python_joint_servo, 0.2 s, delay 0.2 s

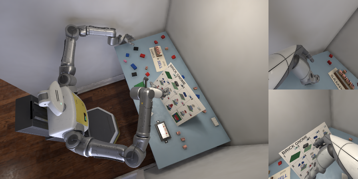R joints 93 52 -55 93 -118 81 -55, 719 -53 1064, 43 62 -66, 71 -68 -18, 104, tips 9 -10 133, 25 112 135, 7 113 135, -11 113 131. L joints 96 91 -115 86 -134 19 -31, 724 564 869, 75 -41 -52, -42 -90 12, 32, tips 13 -17 134, 16 -84 136, 6 -47 80, -11 -43 71. Torso joints 525. Base. Camera 463 -411 1959, 9 40 -91, 95 -32 -5
right.servo_j([1.617, 0.911, -0.967, 1.625, -2.062, 1.409, -0.964])
right.gripper.move(0.104)
right.move_thumb(0.009, -0.010, 0.133)
right.move_index(0.025, 0.112, 0.135)
right.move_middle(0.007, 0.113, 0.135)
right.move_ring(-0.011, 0.113, 0.131)
left.servo_j([1.676, 1.590, -2.012, 1.509, -2.331, 0.326, -0.547])
left.gripper.move(0.032)
left.move_thumb(0.013, -0.017, 0.134)
left.move_index(0.016, -0.084, 0.136)
left.move_middle(0.006, -0.047, 0.080)
left.move_ring(-0.011, -0.043, 0.071)
torso.move(0.525)
base.move(0.000, 0.000, 0.000)

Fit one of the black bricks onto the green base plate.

right.servo_j([1.615, 0.910, -0.967, 1.624, -2.063, 1.407, -0.964])
left.servo_j([1.694, 1.580, -2.079, 1.580, -2.415, 0.439, -0.622])
left.gripper.move(0.031)
left.move_thumb(0.013, -0.018, 0.134)
left.move_index(0.016, -0.084, 0.135)
